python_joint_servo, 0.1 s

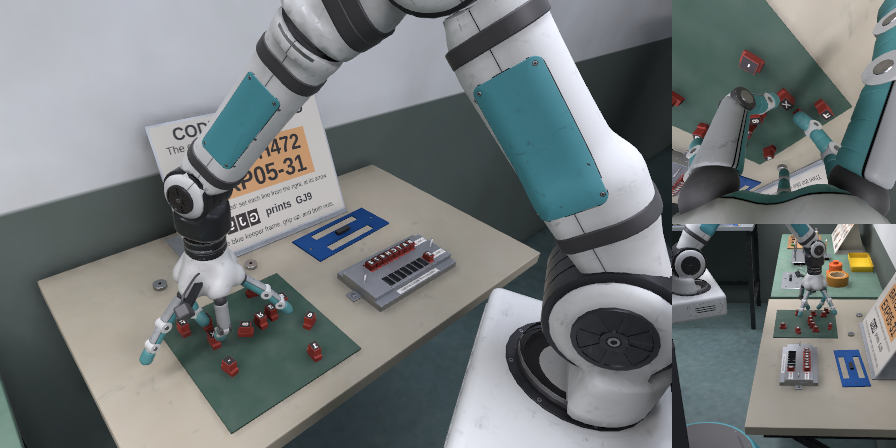R joints -1 31 111 0 37 35, 555 5 45, 0 0 -100, 83 -56 0, 91, tips 0 -22 147, 112 -36 129, 12 17 147, -69 95 129, -112 -36 129. Torso joints 701. Camera 174 427 604, 33 -77 -55, -90 -43 6
arm.servo_j([-0.010, 0.548, 1.941, -0.002, 0.651, 0.606])
arm.gripper.move(0.091)
arm.move_thumb(0.000, -0.022, 0.147)
arm.move_index(0.112, -0.036, 0.129)
arm.move_middle(0.012, 0.017, 0.147)
arm.move_ring(-0.069, 0.095, 0.129)
arm.move_little(-0.112, -0.036, 0.129)
torso.move(0.701)

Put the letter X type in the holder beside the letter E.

arm.servo_j([-0.011, 0.562, 1.942, -0.002, 0.637, 0.623])
arm.move_middle(0.012, 0.016, 0.147)
